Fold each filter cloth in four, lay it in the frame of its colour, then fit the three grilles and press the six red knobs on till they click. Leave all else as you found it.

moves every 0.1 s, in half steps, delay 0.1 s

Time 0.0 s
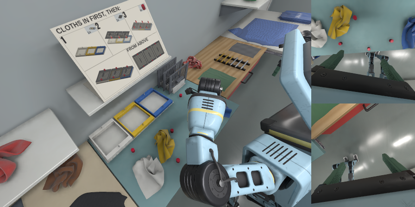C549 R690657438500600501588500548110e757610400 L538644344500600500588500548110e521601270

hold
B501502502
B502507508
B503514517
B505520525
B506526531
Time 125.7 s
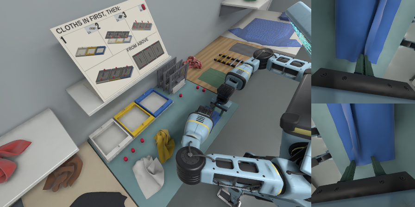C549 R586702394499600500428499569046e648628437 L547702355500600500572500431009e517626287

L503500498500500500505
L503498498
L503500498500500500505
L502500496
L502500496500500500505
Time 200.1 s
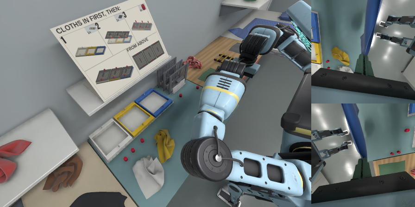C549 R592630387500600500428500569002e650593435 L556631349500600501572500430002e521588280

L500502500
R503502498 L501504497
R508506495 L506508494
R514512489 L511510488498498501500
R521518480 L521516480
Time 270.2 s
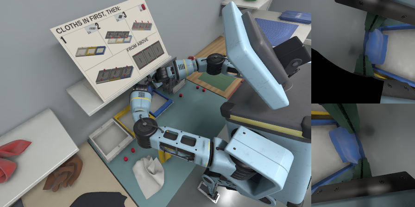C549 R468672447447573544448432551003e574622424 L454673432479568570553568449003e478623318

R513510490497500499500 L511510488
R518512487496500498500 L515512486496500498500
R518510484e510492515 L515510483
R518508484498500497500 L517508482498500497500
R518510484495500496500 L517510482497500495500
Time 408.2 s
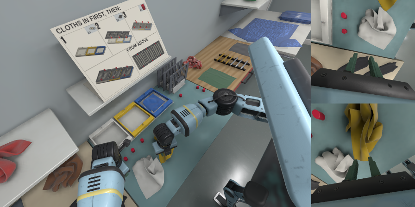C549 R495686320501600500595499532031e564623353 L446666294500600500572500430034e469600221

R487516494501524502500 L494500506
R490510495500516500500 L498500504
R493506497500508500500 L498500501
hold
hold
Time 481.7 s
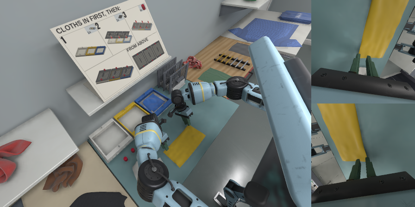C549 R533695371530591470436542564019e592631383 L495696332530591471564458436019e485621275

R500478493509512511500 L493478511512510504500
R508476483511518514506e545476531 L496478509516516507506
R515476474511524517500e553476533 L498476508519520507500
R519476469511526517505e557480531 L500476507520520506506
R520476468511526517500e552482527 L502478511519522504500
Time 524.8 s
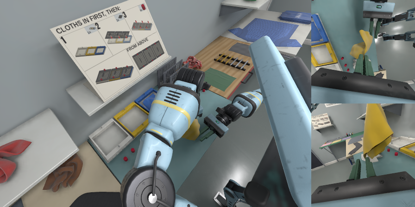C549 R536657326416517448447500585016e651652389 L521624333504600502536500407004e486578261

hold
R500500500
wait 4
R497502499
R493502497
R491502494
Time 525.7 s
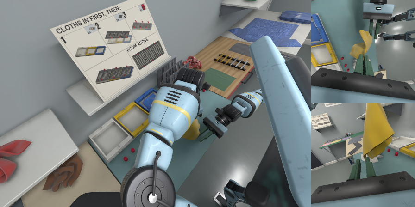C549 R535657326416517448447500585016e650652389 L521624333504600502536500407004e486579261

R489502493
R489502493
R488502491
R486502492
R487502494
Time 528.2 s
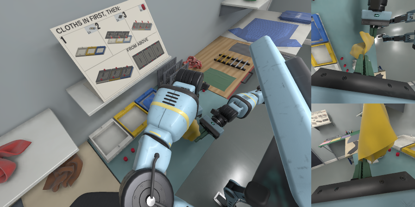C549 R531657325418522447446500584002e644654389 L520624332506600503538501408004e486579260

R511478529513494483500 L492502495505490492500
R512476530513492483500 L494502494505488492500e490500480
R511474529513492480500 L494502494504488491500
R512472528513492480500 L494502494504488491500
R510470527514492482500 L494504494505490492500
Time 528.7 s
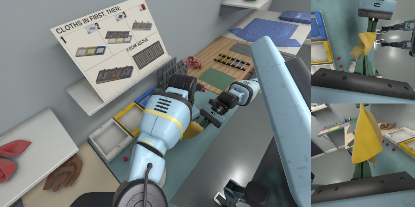C549 R534650332427542446440500580002e643639395 L518624331513599508548500413004e483580256

R506470525514492482500 L495506496505490492500
R504468521514494482500 L496508498506490491500
R505466520516494481500 L494510499506490491500
R504464521517494482500 L496510498506492491500
R504464521517494482500e472452504 L496508498506492491500
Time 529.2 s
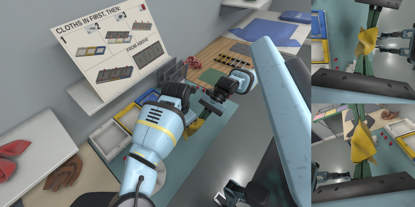C549 R536640339441563450435499576002e636626397 L517626330521597515557501418004e478584250

R504464521516494481500e468450501 L496508498506492491500
R503464520514494482500e467454500 L496510498506492491500
R503466520514496482500 L496510498506490491500
R503464520517496482500 L496508498506490491500
R502460515517494482500 L498508501508492490500
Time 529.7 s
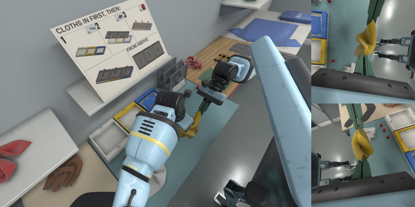C549 R537631344454578457432500573002e630616397 L516629329526594522563501423004e476587245

R497462511517496482500 L499510503508494490500
R494462509519496481500 L502508503510494489500
R493462507519498481500 L502508503510494489500
R492460503519498481500 L502508503510494489500
R492462503519498481500 L503508505510494489500
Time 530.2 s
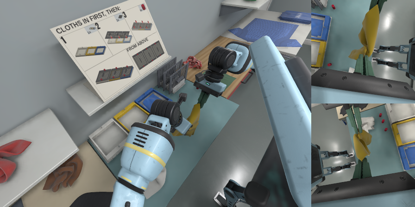C549 R536621347470590470430500571002e618603394 L516631330533589532568500427004e473592241

R490462504517498482500 L505508504510494489500
R493466504517498485500 L504508502510496489500
R495472503513498487500 L502506503507496493500
R497480502511498491500e481470481 L502504503504496495500e497500492
R498488501e494480490 L501502502502498496500
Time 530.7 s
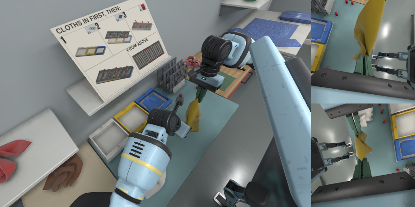C549 R534612348484597483428501570002e607591387 L517633331539583540571500430004e470597236

R501496502502500499500 L500502500
hold
R498500501
hold
hold
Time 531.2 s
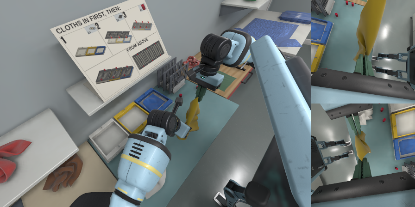C549 R534611348486598485428500570002e606588386 L517633331540582541572500430004e470597236

L500500500500500500521
hold
hold
hold
hold
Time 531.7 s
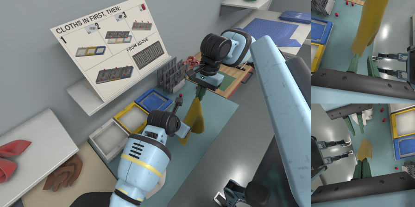C549 R534611348485598485428500570002e606588386 L517633331540582541572500430025e470597236

hold
L499500498
hold
L494502494503500498500
L488502489505500497500
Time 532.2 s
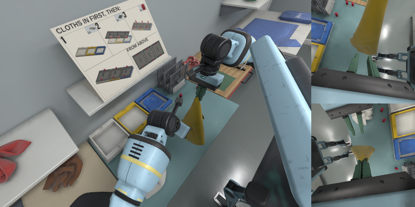C549 R534611348485598485428500570002e606588386 L517633331540582541572500430025e470597235

L480504479507500493500
L477508474509500492500
L478514476511500488500
L483520480513500487500
L487532487513500487500
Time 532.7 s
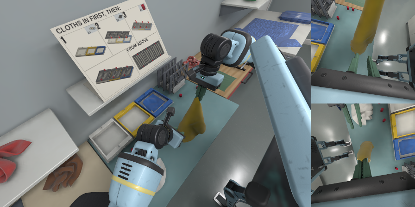C549 R534611348485598485428500570002e606589386 L511636325547573549572500431025e468606223

L493538493515500486500
L498544497517500485500
L499544498517500485500
L499546498514500484500e501540476
L501546497514500484500
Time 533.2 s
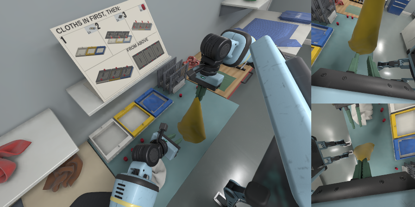C549 R534611348485598485428500570002e606588386 L510647324555560558572501431025e467616216

L499546498515500486500
L499544498517500485500
L499542498515500486500
L499538498513500487500
L500528500510500489500
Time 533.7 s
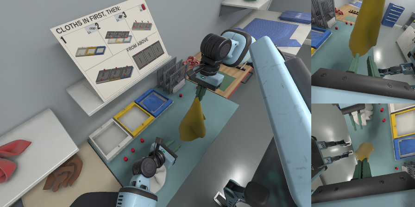C549 R534611348485598485428500570002e606589386 L509660323563542565572501431025e469631210

L500520500507500493500
L500510500505500497500
hold
L500502500
L500502500499500498500
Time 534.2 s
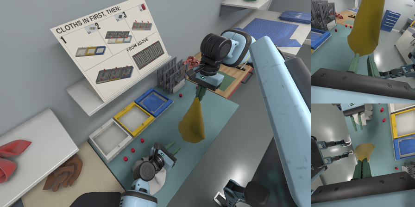C549 R534611348485598485428500570002e606589386 L509663323564538567572501431025e470634209

hold
hold
hold
hold
hold
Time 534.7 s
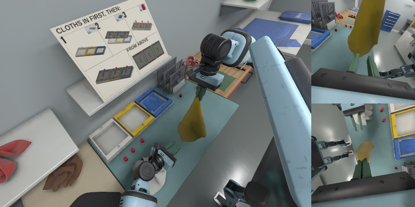C549 R534611348485598485428500570002e606589386 L509663323564538567572500431025e470635209

hold
hold
hold
hold
hold
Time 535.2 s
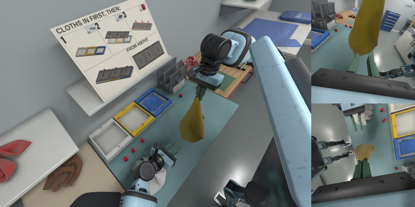C549 R534611348485598485428500570002e606589386 L509663323564538567572500431025e470635209

hold
hold
hold
hold
hold
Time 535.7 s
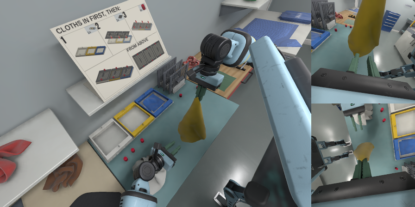C549 R534611348485598485428500570002e606589386 L509663323564538567572500431025e470635209

hold
hold
hold
hold
hold
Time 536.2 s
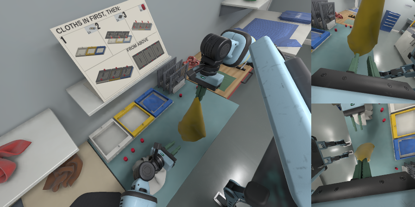C549 R534611348485598485428500570002e606589386 L509663323564538567572500431025e470635209

hold
hold
hold
hold
hold
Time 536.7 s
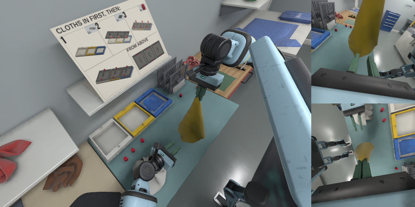C549 R534611348485598485428500570002e606589386 L509663323564538567572500431025e470635209

hold
hold
hold
hold
hold
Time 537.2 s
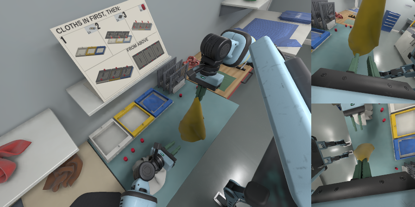C549 R534611348485598485428500570002e606589386 L509663323564538567572500431025e470635209

hold
hold
hold
hold
hold
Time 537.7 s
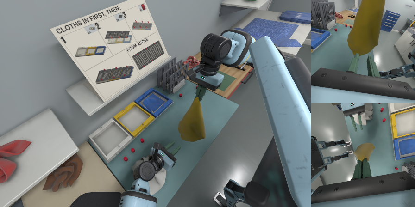C549 R534611348485598485428500570002e606589386 L509663323564538567572500431025e470635209

hold
hold
hold
R500500500500498500500
R500500500500496500500
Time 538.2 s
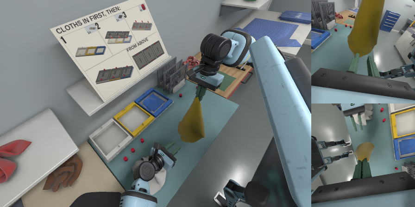C549 R534611348485598485428500570002e606589386 L509663323564538567572500431025e470635209

R502500499500492500500 L500500500500502500500
R502500499500486500500
R502500499500478500500 L498498501502504499500
R502500496500472500500 L497498502502506499500
R502500496500470500500 L496500500500506500500
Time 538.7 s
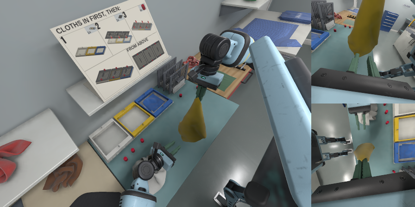C549 R534611348488598483419500559002e605590386 L509663323566537565570500429025e470635210

R503500498500468500500e493500497 L496500500500504500500
R503500498500466500500e498494497 L498500501500504500500
R505498497500464500500e501484494 L498500501500506500500
R505498497500466500500 L496500500502506499500
R503500498500466500500e497492495 L496500500502506499500
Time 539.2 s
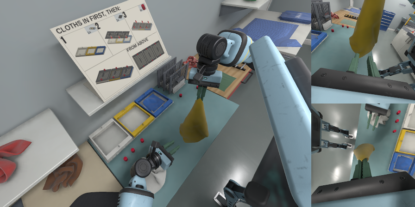C549 R535610347494598480404500528002e603589385 L508663323570537562566500425025e470636212

R502502499500466500500e501486494 L497500502500506500500
R503498498500466500500 L497498502500506500500
R505498497500466500500e499488494
R503502498500466500500e500484493 L498502501499504498500
R503498498500466500500 L497500502502506499500
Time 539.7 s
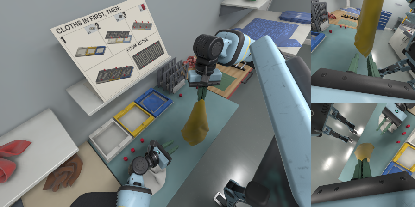C549 R536611346501598479400500499002e603586383 L507663323572536559563500423025e470636214

R503500498500466500500e496492493 L497500502502506499500
R503500498500466500500e503486493 L497502502500506500500
R505498497500466500500 L498500504500506500500
R505500497500466500500e495488492 L498498504500506500500
R506502499499466498500e500488493 L498502504500506500500
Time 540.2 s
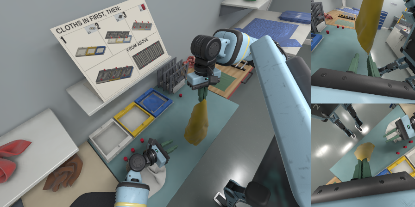C549 R537610345507598481406500467002e602583382 L507663324576535555558500419025e470637217

R505498497498466501500e497488492 L496498505502506499500
R505500497498466501500e497488492 L496498505502506499500e498496515
R503500498500466500500e496486490 L498500504500508500500
R503498498500466500500 L498498504500506500500
R505500497500466500500e495490492 L498502504500506500500
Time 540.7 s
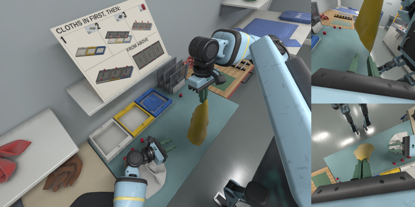C549 R539610345514598484423500436002e600580379 L506663325579535550553500415025e470637221

R504502500500466500500e503480489 L498502504500506500500
R503500498500466500500 L498498504500506500500
R505498497500466500500e497490492 L498498504499506498500
R503500498500466500500e501484490 L496500505501506497500
R503500498500466500500 L498500504502506499500
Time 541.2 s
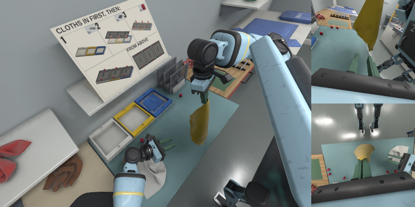C549 R540611344518598489448500415002e600575376 L505663327583534545548500412025e470638225

R503500498500466500500 L498502504500506500500
R504500500500466500500e500490493 L499500506500508500500
R506500499500466500500e505480490 L497500507502508499500
R505498497500466500500 L498500504502506499500
R503500498500466500500 L498500504499506498500
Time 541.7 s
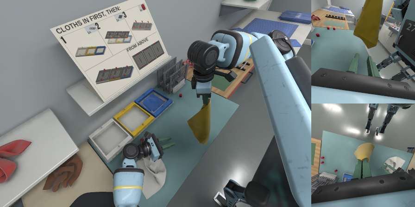C549 R541610344520598496478500402002e599574375 L504663328586533540542500409025e470638230

R504502500500466500500e497502499 L497500507499508498500
R504500500500466500500 L497500507502508499500
R503498498500466500500 L499500506502506499500e503510517
R502500496500466500500 L499500506500506500500e505514516
R503500498499466498500 L499500506500506500500e506512517
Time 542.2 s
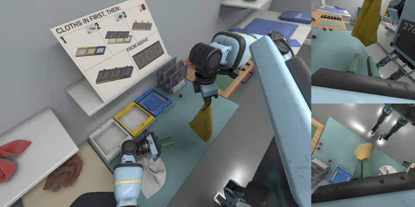C549 R542611343521598502507501400002e598574374 L504663329588532535536500407025e471639234

R503500498499468498500 L499500506502506499500
R503500498498470501500 L498500504501506497500
R502500499498476501500 L498500504499506498500
R503500501500484500500
R502500499500492500500
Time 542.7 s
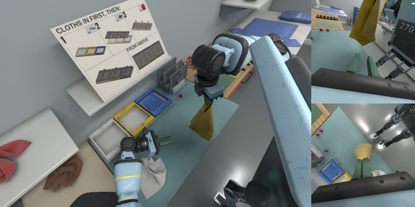C549 R543611343520598507534500406002e597576375 L503663330590531530531500405025e472641239

R500500500500496500500
R500500500
R500500500
Re503494498
hold
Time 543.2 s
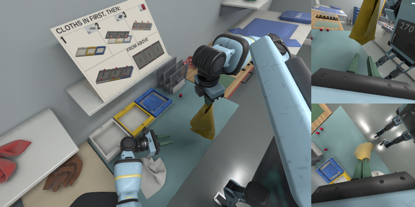C549 R543611343520598507536500407002e597576375 L503663330590531530531500405025e472641239

hold
hold
hold
hold
hold
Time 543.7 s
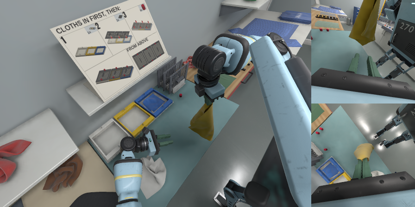C549 R543611343520598507536500407002e598576375 L503663330590531530531500405025e472641239

hold
hold
hold
hold
hold
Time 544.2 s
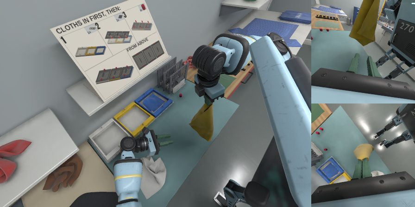C549 R543611343520598507536500407002e598576375 L503663330590531530531500405025e472641239

hold
hold
hold
hold
hold
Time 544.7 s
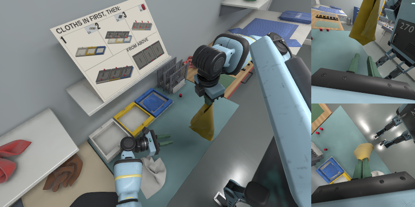C549 R543611343520598507536500407002e598576375 L503663330590531530531500405025e472641239

hold
hold
hold
hold
hold
